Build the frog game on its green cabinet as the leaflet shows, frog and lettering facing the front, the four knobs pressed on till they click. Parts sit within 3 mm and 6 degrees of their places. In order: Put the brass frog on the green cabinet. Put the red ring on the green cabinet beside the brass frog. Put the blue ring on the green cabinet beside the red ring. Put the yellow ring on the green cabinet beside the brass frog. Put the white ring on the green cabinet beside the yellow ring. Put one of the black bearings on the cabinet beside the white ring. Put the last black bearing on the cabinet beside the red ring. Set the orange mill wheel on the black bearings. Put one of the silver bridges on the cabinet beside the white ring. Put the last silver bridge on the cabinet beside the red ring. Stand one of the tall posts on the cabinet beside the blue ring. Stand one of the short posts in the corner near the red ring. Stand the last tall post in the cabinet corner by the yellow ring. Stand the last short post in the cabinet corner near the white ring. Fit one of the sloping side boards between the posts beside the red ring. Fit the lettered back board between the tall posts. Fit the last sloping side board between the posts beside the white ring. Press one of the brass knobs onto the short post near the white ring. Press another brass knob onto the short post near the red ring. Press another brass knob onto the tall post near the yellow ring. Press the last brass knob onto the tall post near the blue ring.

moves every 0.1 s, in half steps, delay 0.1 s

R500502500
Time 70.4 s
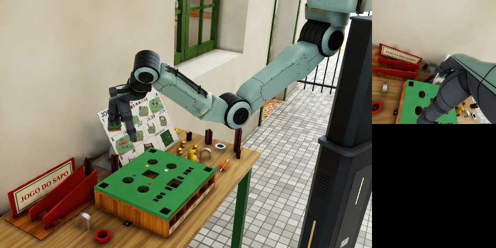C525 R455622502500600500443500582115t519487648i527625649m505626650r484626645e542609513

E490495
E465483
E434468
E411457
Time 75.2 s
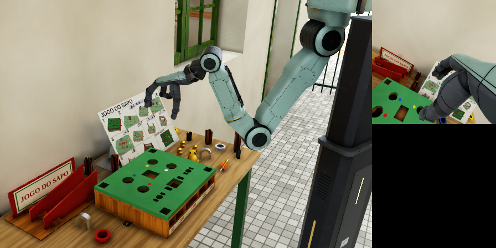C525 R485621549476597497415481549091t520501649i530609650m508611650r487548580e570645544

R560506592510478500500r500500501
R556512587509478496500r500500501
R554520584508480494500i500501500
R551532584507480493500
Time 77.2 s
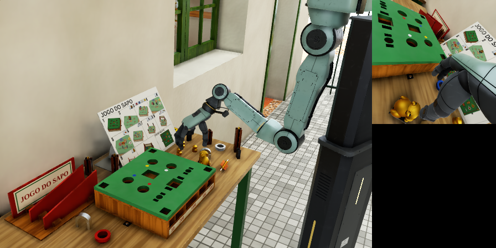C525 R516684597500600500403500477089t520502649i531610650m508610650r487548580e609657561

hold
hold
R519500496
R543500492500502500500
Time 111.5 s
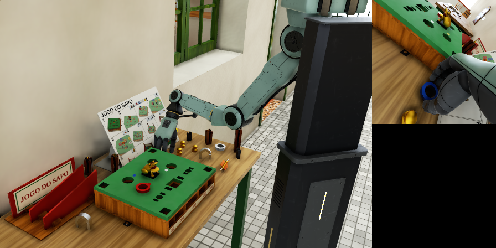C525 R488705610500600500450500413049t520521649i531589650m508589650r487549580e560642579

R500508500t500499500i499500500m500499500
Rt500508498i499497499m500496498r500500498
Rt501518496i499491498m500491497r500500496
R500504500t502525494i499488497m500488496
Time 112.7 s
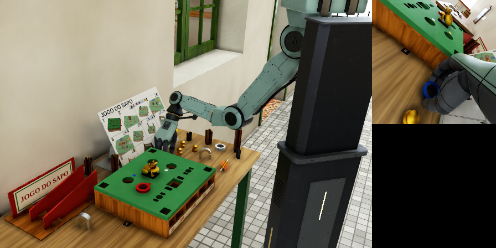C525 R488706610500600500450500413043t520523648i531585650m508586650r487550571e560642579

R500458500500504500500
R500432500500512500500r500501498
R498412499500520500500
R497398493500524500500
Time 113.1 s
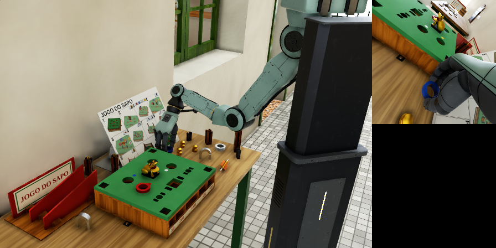C525 R488694609500600500444500417043t520523648i531585650m508586650r487550568e561643578

R493388485498528499500
R487390473498528499500
R480400456498528499500
R468438425498530499500
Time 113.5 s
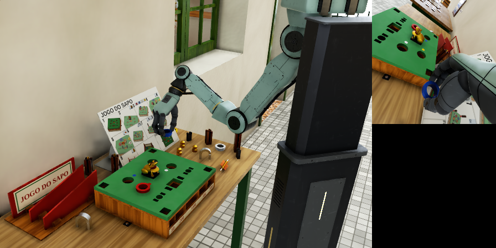C525 R486670605500600500428500430043t520523648i531585650m508586650r487551568e563644575

R456476400500530500500
R452496389500528500500
R450500388500528500500
R452502389499528502500
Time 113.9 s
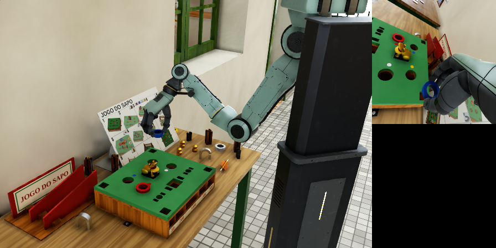C525 R476664583501600501414501448043t520523648i531585650m508586650r487551568e563648565

R452502389499528502500
R452504389499528502500
R452502389499528502500
R452502389499528502500
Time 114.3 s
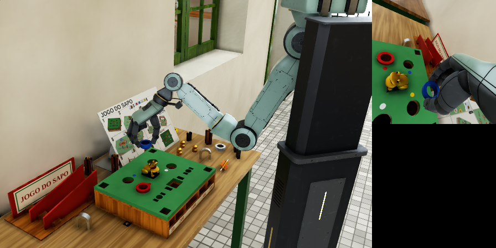C525 R466664559501600500405501468043t520523648i531585650m508586650r487551568e563650553

R452506392499528502500
R456528400499528502500
R463550414499528502500
R477566446500524503500
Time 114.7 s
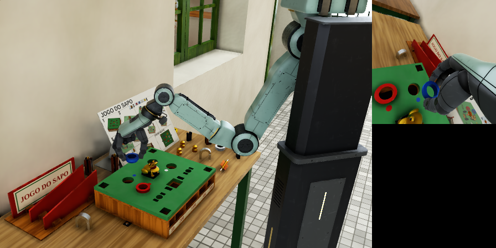C525 R455668536501600500401501490043t520523648i531585650m508586650r487551568e561650543

R490572476500518503500
R499560494499510502500
R500540503500504500500
R500520503
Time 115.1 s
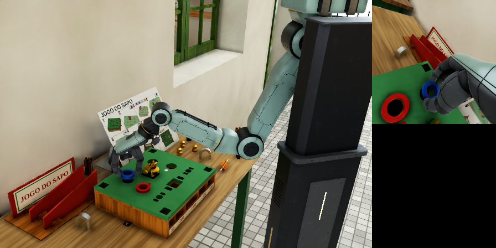C525 R453680530500600500400500501043t520523648i531585650m508586650r487551568e564651539

R500508500
hold
hold
R497508500499500502500
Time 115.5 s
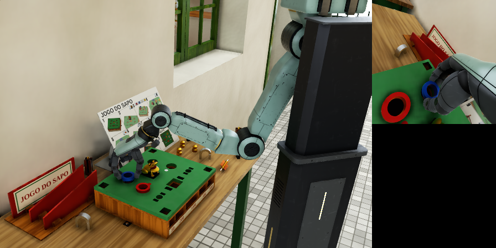C525 R453682530500600500400500502043t520523648i531585650m508586650r487551568e565652539

R494512498
R502510497
R510506500
R507506507t501526494i499488497r500501500
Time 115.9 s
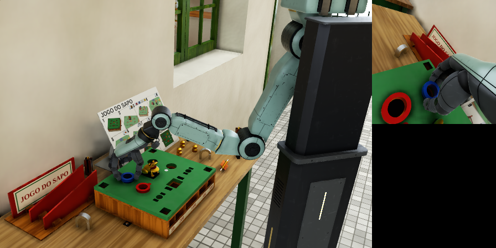C525 R453683530500600500400500502043t520523648i531584650m508585650r487551568e565652539

R498506513
R497506500
R498504489502500501500
hold
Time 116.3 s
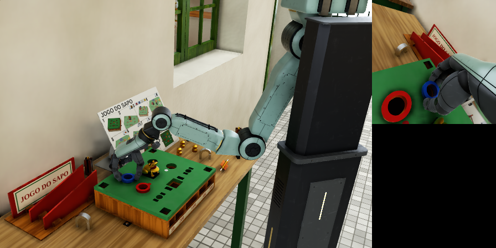C525 R453684530500600500400500502043t520523648i532585650m508586650r487552567e566652539

hold
R500502497
hold
Rt502519496i499491498m499490497
R499502502t501507499i500497499m500496499
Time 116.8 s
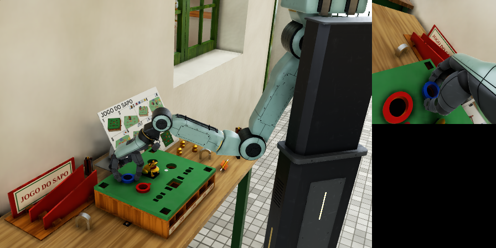C525 R453684530499600500400499502043t519523648i531584649m508586650r487552567e566652539

R499502504t500499500i500501500m501500500
R499502504m501501500
Ri500501500m500501500
Rt500500499i500501500m500501500
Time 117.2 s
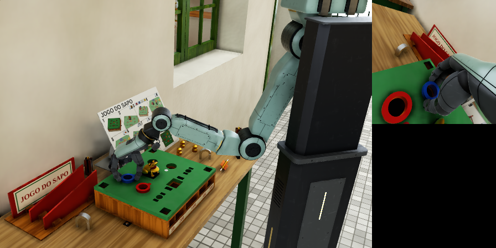C525 R453684530499600500400499501047t519521648i532586650m509587650r487552567e566652539

Rt500498500i500503500m500503500
Rt500494500i499508500m500508500r500499503
R500502503t500495500m499507499r500499506
Rt500498500m499504499r500499506
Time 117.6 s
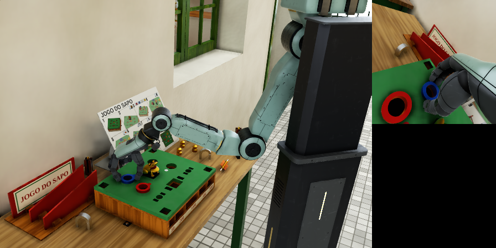C525 R453684530499600500400499501052t519519648i532589650m509591650r487552568e566652539

R500500500t501501500m500501500r500499507
R494482501500498500500t501498500i500504500m500503500r500499506
R486460502500494500500t501494500i500507500m500507500r500498505
R467444515500494500500t500491500i500510500m500510500
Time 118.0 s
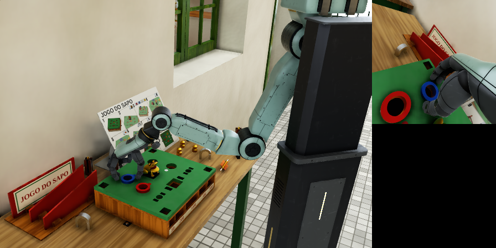C525 R453683531499600500400499501060t519517648i531595650m508595650r487550577e565652539

R459440537501496498500t500490500i500510500m500510500
R480454572500500497500r500500501
R512476603498504499500
R538490616500506500500
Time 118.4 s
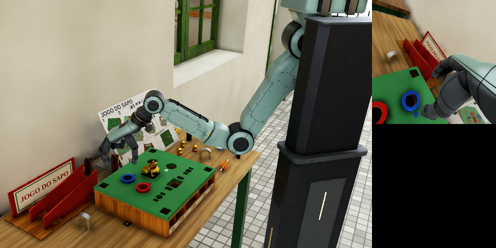C525 R446670539500600500400500498081t519506648i531606650m508607650r487548579e556648542

R550496615500506500500
R553500612500504500500
R550502612501504498500
R549500614501506498500
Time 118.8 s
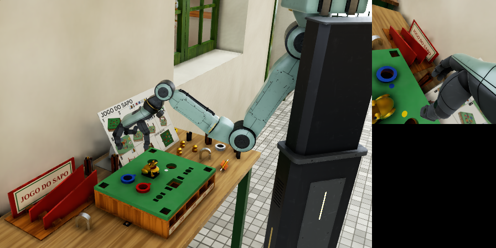C525 R455669562499600500400499502083t519505648i531607650m508607649r487549580e562650550

R552500613500506500500
R551500613501506498500
R551500613501506498500
R550500612501506498500
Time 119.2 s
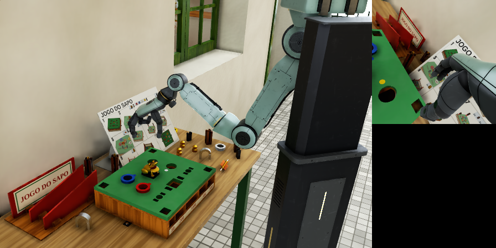C525 R467668590500600499400500506084t519505648i531607650m508607649r487549580e566651558

R550500612501506498500
R549498614
R550498615501506498500
R551500613501506498500
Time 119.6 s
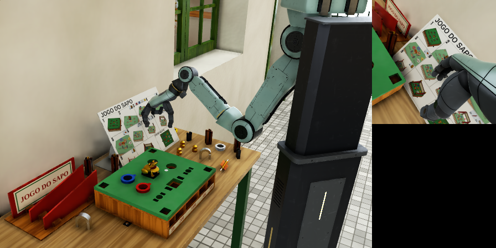C525 R479667616500600499400500509084t520505648i531607650m508607649r487549580e568649568

R551500613502506501500
R550500612502506501500
R552498613501506498500
R551498613501506498500
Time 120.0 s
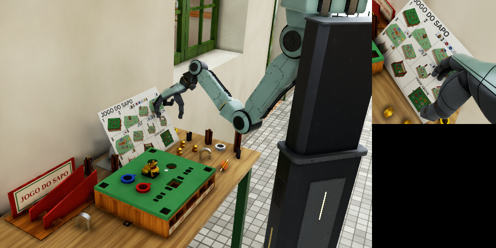C525 R490667641499600499401499514084t520505648i531607650m508607649r487549580e569645580

R549502614501506498500
R541512611503506500500
R530526603503506500500
R500556576
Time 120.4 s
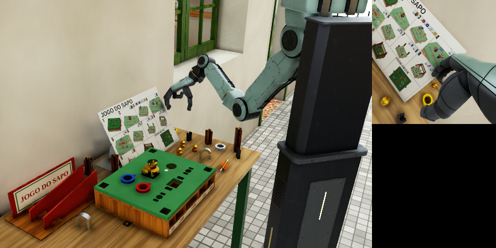C525 R501668666500600499402500518084t520505648i531607650m508607649r487549580e570638594

R469582547502504501500
R455586525503508500500
R453574513503510500500
R464556506503510500500
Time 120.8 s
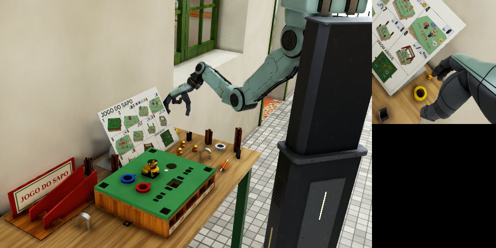C525 R497682679500600499402501522084t519505648i531607650m508607649r487549580e567631602

R476538500503510502500
R487522498503508502500
hold
hold
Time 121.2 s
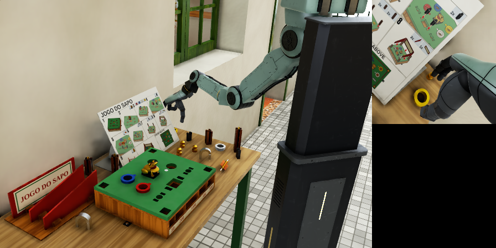C525 R492691680500600500404500529084t520505648i531607650m508607649r487549580e564630602

hold
R500516500t500504500i500498500m500499500
R502532501500502500500t500507500i500494500m500496500
R503544500t500510500i500491500m500492500
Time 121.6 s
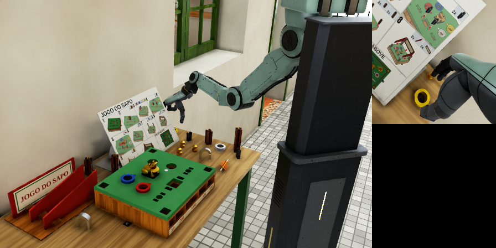C525 R491692680500600500404500529083t520505648i531607650m508607649r487549580e564630601

R503550500500502500500t500511500i500489500m500490500
R502548501500502500500t500512500i500489500m500489500
R500540500t500510500i500489500m500489500
R500528500t500509500i500489500m500489500
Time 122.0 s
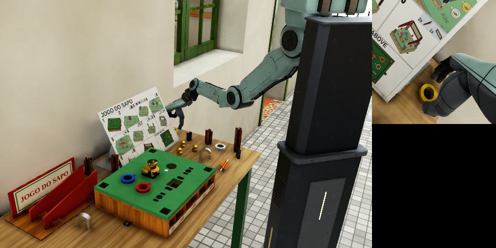C525 R492702680500600499405500531059t520518648i531595650m508597650r487549580e564629602

R500518500t500508500i500496500m500490500
Rt500495500i500501500m500496500
Rt500503500i499498500m500499500r500500499
Rt501513498i499493499m500496498r500500497
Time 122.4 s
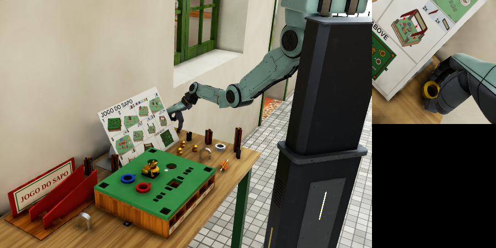C525 R492706680500600500405500531046t520522649i531588650m508588650r487549580e564628603

Rt502525495i499488498m500492497r500500496
Rt502525495i499488498m500491497
Rt502525494i499486497m500488497r500500497
Ri498485497r500500497
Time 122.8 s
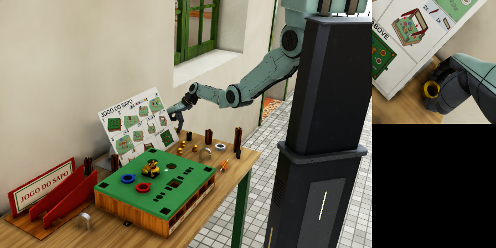C525 R492706680500600500405500531043t520525648i531587650m508587649r487549576e564628603

Rr500500497
Rr500500497
Ri498486497r500501497
hold
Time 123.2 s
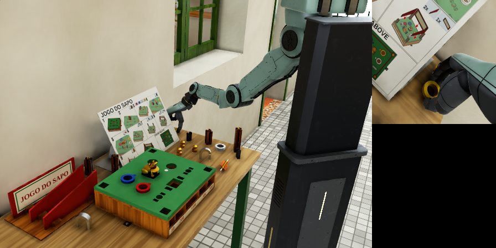C525 R492706680500600500405500531043t520525648i531586650m508587649r487549572e564628603

R499496502t502525494r500501497e501494498
R499482502e501480498
R500466500e501468498
R500456500r500501498e502464497
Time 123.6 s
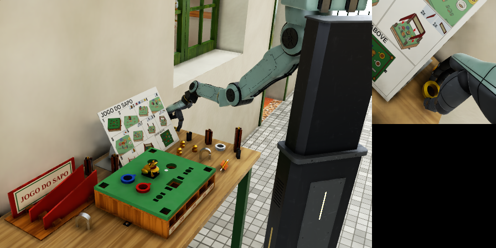C525 R492703680500600500405500531043t520525648i531586650m508587650r487550569e564626603

R500454500e502466497
R500458500e502466497
R500466500e501462498
R499466502e500460500
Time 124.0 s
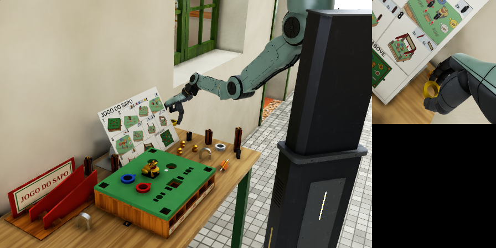C525 R492693680500600500405500531043t520525648i531586650m508587650r487551567e564619602

R499464502e500462500
R500464500e501464498
R500466500e501462498
R500464500e501462498
